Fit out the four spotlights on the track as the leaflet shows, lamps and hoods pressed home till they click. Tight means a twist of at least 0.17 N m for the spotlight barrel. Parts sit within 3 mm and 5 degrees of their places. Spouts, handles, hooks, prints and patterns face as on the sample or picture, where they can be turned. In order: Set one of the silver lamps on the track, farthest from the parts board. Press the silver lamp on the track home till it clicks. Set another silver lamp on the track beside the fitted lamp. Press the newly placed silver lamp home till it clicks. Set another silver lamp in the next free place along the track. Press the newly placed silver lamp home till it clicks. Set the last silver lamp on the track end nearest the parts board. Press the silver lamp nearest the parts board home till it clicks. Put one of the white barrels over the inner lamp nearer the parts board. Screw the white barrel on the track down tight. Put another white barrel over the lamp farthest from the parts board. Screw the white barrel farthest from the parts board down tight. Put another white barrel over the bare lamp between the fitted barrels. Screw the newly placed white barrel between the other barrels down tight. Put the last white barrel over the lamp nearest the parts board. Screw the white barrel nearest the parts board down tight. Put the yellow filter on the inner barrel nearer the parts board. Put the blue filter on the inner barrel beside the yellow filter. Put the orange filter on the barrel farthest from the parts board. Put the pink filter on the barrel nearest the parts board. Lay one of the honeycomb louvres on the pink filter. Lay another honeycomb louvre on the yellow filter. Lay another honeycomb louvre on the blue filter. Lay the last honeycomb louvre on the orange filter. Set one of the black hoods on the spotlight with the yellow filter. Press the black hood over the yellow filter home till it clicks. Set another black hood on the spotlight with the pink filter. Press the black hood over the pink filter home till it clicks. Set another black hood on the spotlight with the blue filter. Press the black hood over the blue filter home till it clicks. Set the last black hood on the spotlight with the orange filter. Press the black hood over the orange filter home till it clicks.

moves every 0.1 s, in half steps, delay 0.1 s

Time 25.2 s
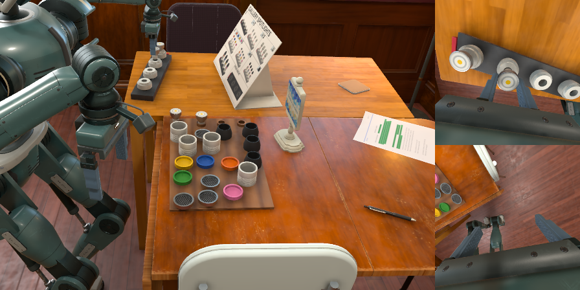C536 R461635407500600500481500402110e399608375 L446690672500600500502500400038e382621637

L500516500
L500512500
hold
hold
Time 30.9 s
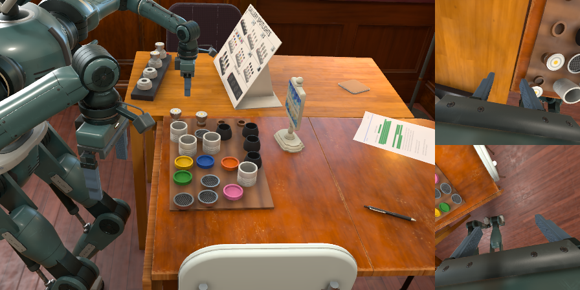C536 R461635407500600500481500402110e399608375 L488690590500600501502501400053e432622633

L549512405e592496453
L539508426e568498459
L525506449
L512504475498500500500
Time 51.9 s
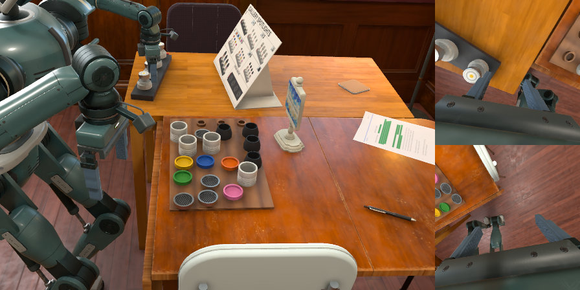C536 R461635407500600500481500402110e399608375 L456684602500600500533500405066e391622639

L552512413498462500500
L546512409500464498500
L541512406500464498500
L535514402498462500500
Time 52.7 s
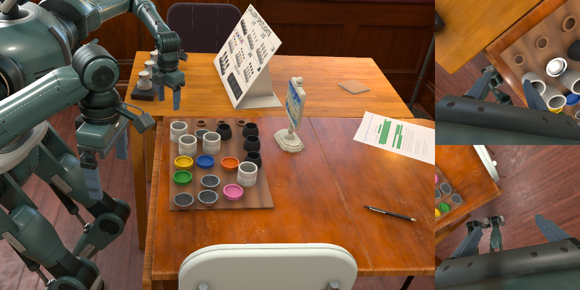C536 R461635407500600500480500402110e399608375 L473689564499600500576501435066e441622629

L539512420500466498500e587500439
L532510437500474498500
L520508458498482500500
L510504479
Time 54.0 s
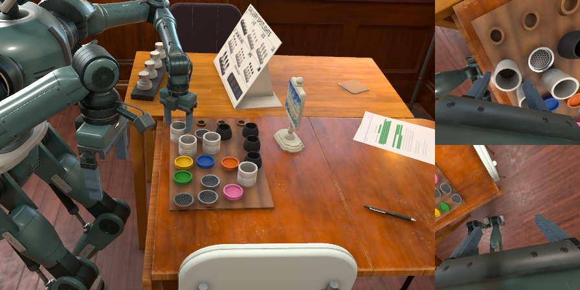C536 R461635407500600500481500402110e399608375 L481700549500600500588500452066e457626617

L500516500
hold
hold
hold
L500500500500500500460
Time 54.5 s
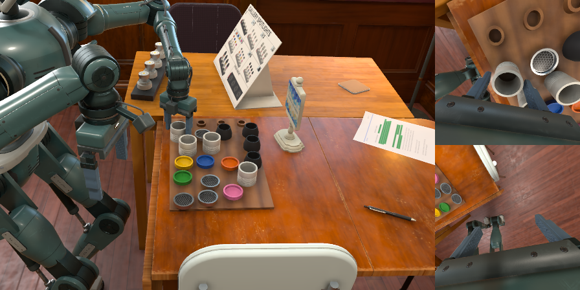C536 R461635407500600500480500402110e399608375 L481702549500600500588500452066e457627617

L500500500500500500460
L500500500500500500460
L500500500500500500460
L500500500500500500490
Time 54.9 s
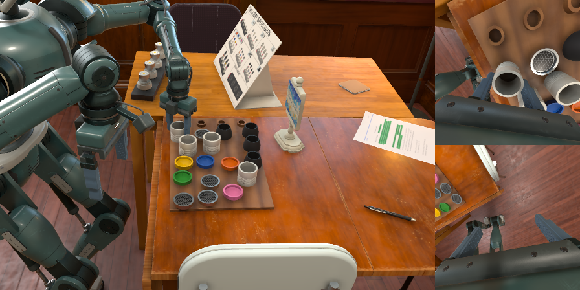C536 R461635407500600500481500402110e399608375 L481702549500600500588500452054e457627617

L500500500500500500490
L500490500500500500490
L500474500
L500452500
L498432500
L494424517502496500500e484468518
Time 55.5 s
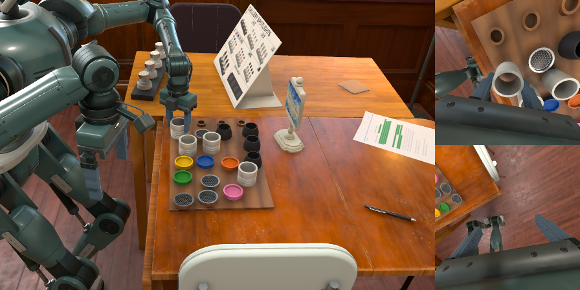C536 R461635407500600500481500402110e399608375 L481695549500600500587499452054e456624618

L484432540502488500500e463472534
L474450567500478500500e433484553
L466470588500470500500e408496563
L459486600500464502500e391502563
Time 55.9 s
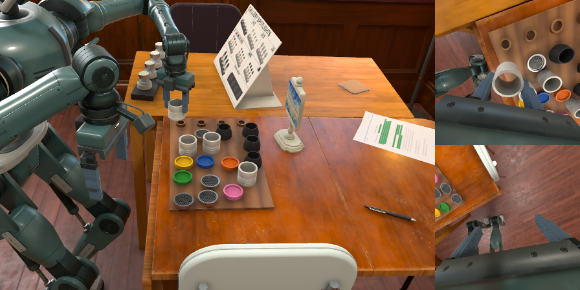C536 R461635407500600500481500402110e399608375 L477682559501600500592499461054e443620628

L458490603500462502500
L458490603500462500500
L458490603502464500500
L458490603502464500500e375510520
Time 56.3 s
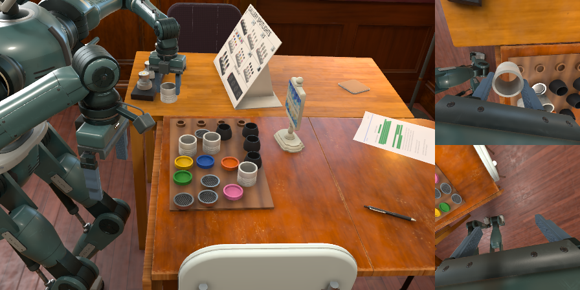C536 R461635407500600500481500402110e399608375 L468680580501600500599499488054e417621638

L460488602500462500500e380516507
L458490603500462502500
L458490603500462502500
L458492605502462500500
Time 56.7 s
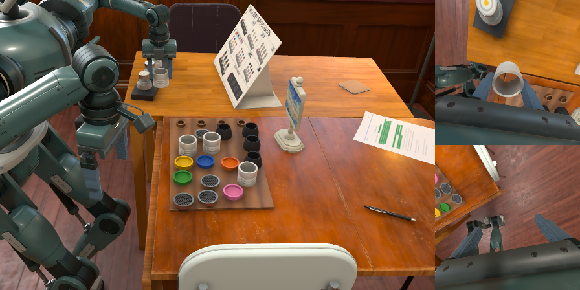C536 R461635408500600500481500402110e399608375 L459678601500600500599500515054e392623639

L460494602502464500500e412508482
L458496603502464500500e423514477
L458496603500464500500
L458498603500462500500
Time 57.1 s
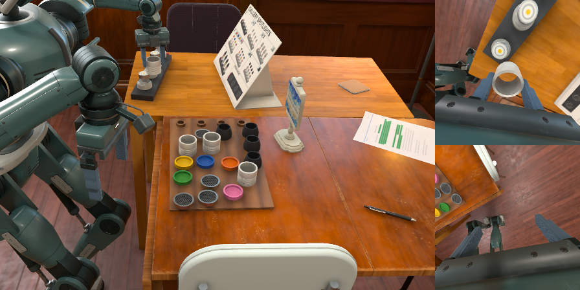C536 R461635407500600500480500402110e398607375 L450676622501600500591499540054e375625634

L456500603502462502500
L459496600502464502500e464504485
L461496596502466500500
L467498579500472500500
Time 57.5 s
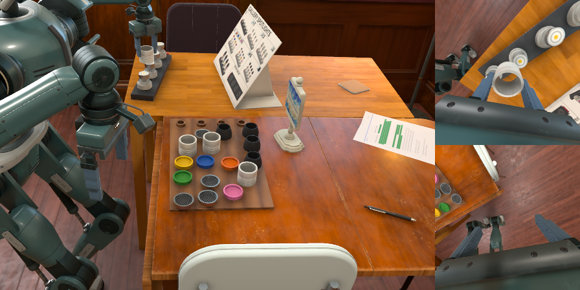C536 R461636407500600500480500402110e399608375 L441676643500600500578500563054e367625631

L477498556500480500500
L485500534502488500500
L493500515502494500500
hold
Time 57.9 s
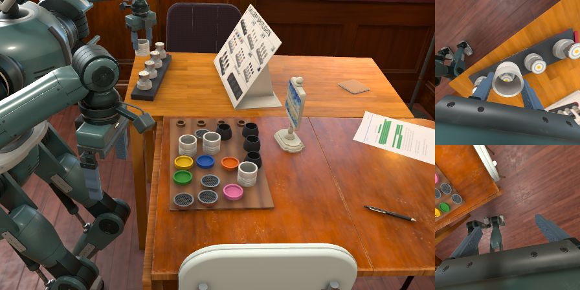C536 R461635407500600500480500402110e399608375 L437676654500600500568500573054e366625630

hold
hold
hold
L513502489
L528506477
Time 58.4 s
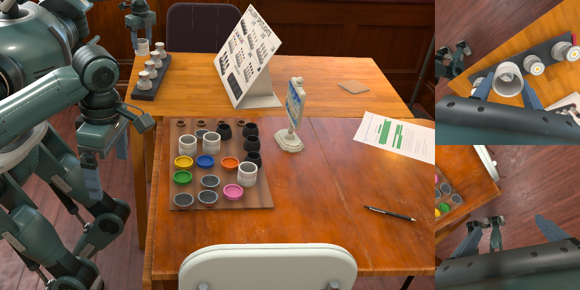C536 R461635407500600500481500402110e399608375 L437676654500600500568499573054e367625631

L536510472498500502500
L534510473e529506513
L524512480
L515514487500500498500
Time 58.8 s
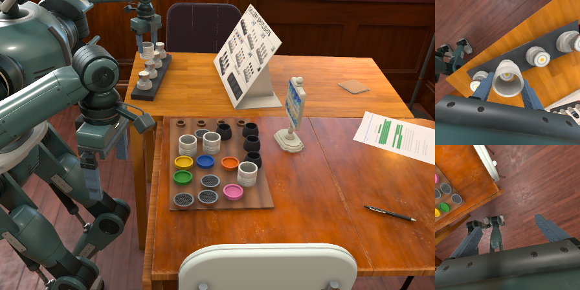C536 R461635407500600500480500402110e399608375 L444678649499600500568501573054e372625633

L508516495
L502520500
L500524500
L498528500
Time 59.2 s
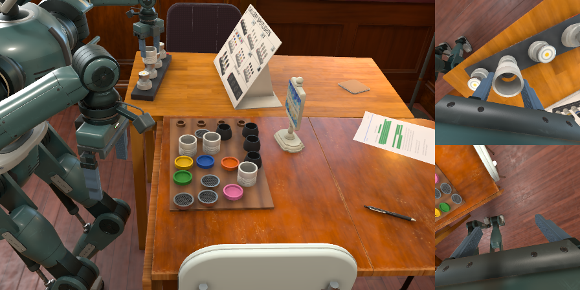C536 R461635407500600500481500402110e399608375 L445682648500600499568500573054e372626633

L500530500
L500530500
L500524500
L498518500
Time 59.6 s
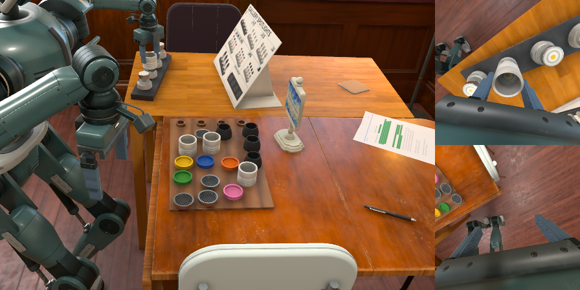C536 R461635407500600500481500402110e399608375 L445688647500600499568500573054e372626633

L500514500
L500512500
hold
hold
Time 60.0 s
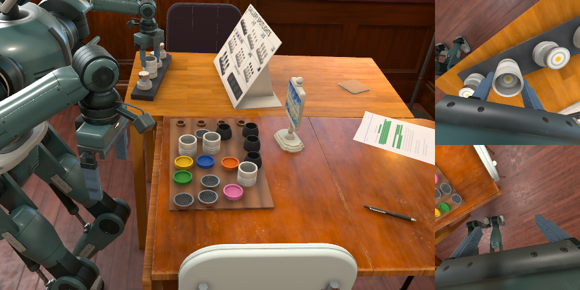C536 R461635407500600500481500402110e399608375 L445691648500600499568501573054e373626633

L500504500e498510498
L500506500502508500500
L500506500502544500500
L500506500502584500500
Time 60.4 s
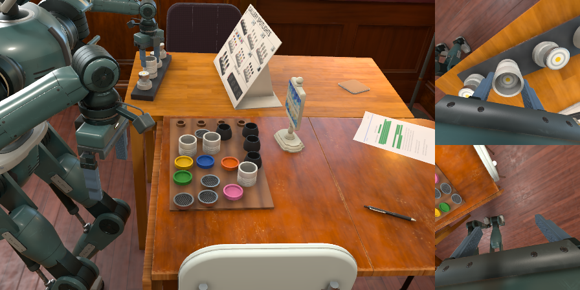C536 R460635407500600500481500402110e399608375 L445691648500600499572500570054e373626633

L500506500502604500500e500496500
L502506502502610500500
L502506502502610500500e500498500
L504506502502610500500
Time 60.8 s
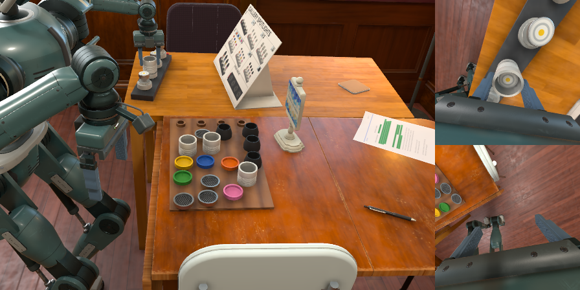C536 R460635407500600500481500402110e399608375 L444691647500600499600500504054e372625633

L506506501500610500500e502494502
L506506501500612500500
L508506501502612500500e504498502
L508506501502612500500e508496503
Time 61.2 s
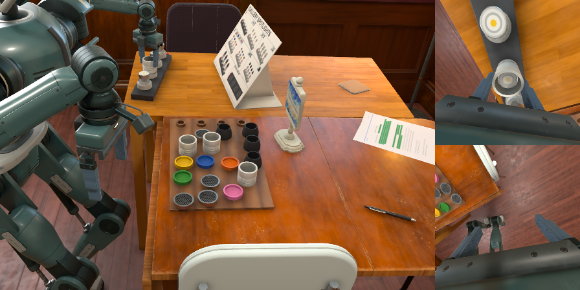C536 R460635407500600500481500402110e399608375 L444691648500600499574500432054e372624633

L510506499500610500500e508498503
L510506499500612500500e508500503
L510506497500612500500e508496503
L510506497500612500500e502496502
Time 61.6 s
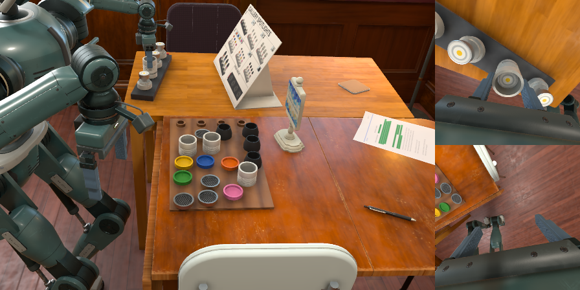C536 R460635407500600500481500402110e399608375 L444691648499600499504499400054e373623634

L510506495502612500500e504498502
L511504493500612498500
L511504493500612498500
L511504491500612498500e504496502
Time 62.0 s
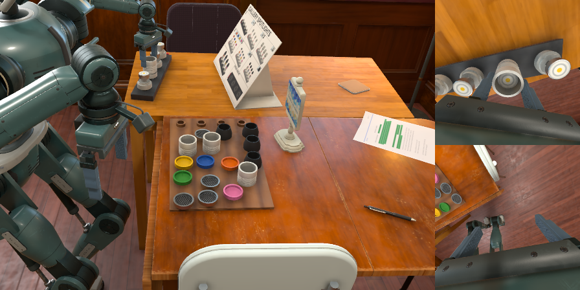C536 R460635408500600500481500402110e399608375 L444691649499600500432499426054e373621634

L509504491498610498500e504500502
L509504489498612498500e504498502
L507504489498612500500e504496502
L507504489498612500500e502500502
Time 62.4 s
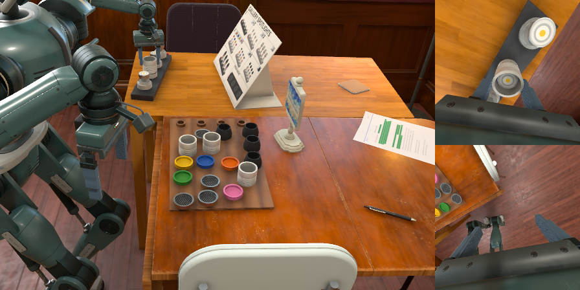C536 R460635408500600500480500402110e399608375 L444691649499600501400499496054e374620634

L505504489498610500500e502500500
L505504489498610500500e502498502
L503504490498612500500e502498502
L503504490498604502500e504498502
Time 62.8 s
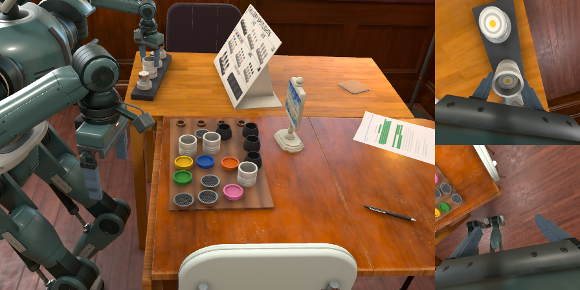C536 R460635408500600500481500402110e399608375 L445691649500600501426500568054e373620634

L501504492498568502500
hold
L501502492
hold
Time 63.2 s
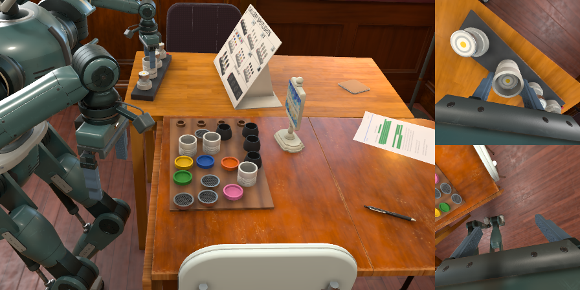C536 R460635407500600500480500402110e399608375 L445691649501600500458500591054e373620634

L501504492498494502510
L501504492498456502507
L502502496500412500500e502504502
L500498500500388500500
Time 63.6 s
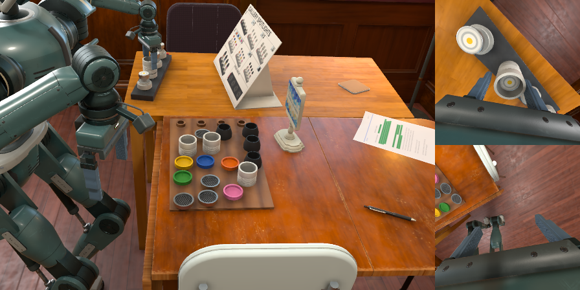C536 R461635407500600500480500402110e399608375 L445692648500600500432500574061e374620634

L502498498500384498500e500504502
L502500498500384500500
L500500498500386500500e500510498
L500500500500386498500
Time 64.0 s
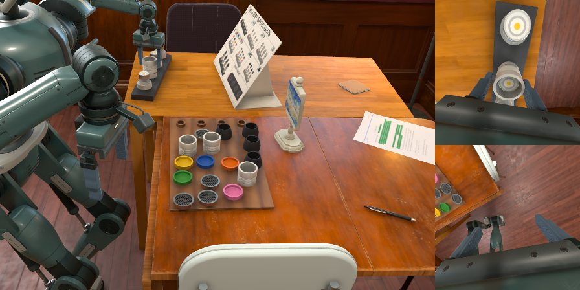C536 R461635407500600500480500402110e399608375 L445692648499600500400499500061e374621634

L500500500500384498500
L500500500500384500500e500502500
L500500500500384500500
L500500502500384498500e496506498
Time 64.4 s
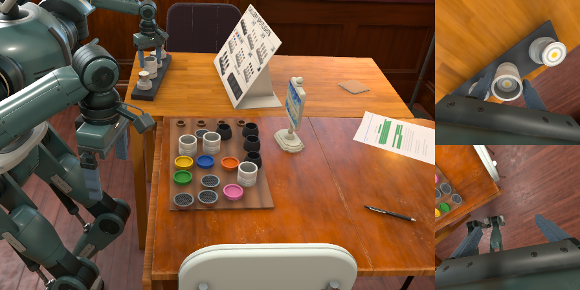C536 R461635407500600500481500402110e399608375 L445692648500600500433500426061e374622634

L500500500500384498500
L500500500498384498500e498512498
L500500500498384500500
L500500500500384500500
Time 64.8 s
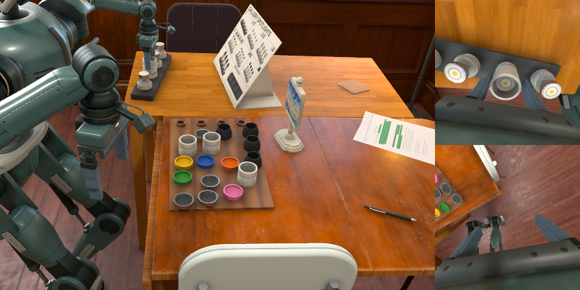C536 R461635407500600500481500402110e399608375 L445691648500600500510500400061e373623634

L500500500500384500500e500504500
L500500500500384498500
L500500498500384498500e498514498
L500500498500384498500
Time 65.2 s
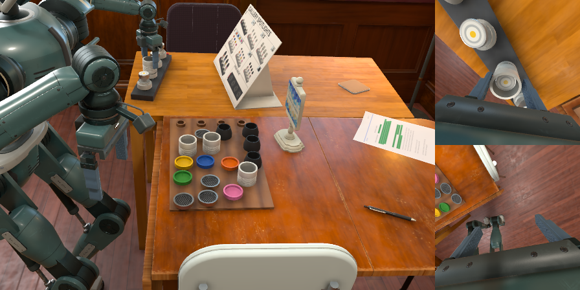C536 R461635407500600500481500402110e399608375 L445692648500600500580500440061e373624634

L500500500500384498500
L500500500500384500500e500504500
L500500500498384500500
L500500500500384498500e498512498
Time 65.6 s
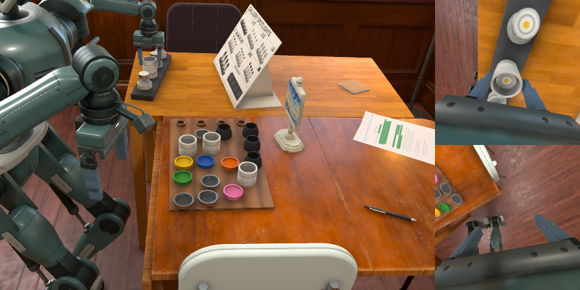C536 R461635407500600500480500402110e399608375 L445692648499600500598501519061e373625634

L500500500500384498500
L500500500500384498500e498510498
L500500500500384500497
L500500500500386500500e498512498
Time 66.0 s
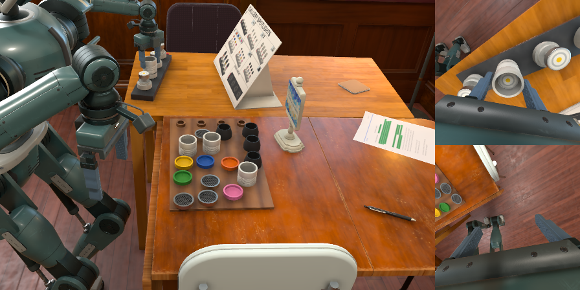C536 R461635407500600500481500402110e399608375 L445692648500600500551500586058e373627633

L500500500500402498497
L500500500500476500500
L498500498500560502497
L500500498500608502500e498494500
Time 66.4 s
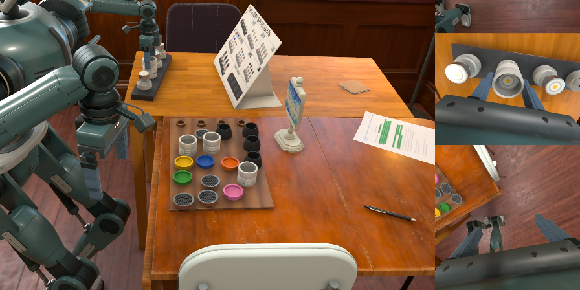C536 R461635408500600500481500402110e399608375 L445692648500600500533500594055e373627633

L500500498500618500500
L500500498500618500500e500496500
L502500498500614500500
L502500500500616500500e504496502
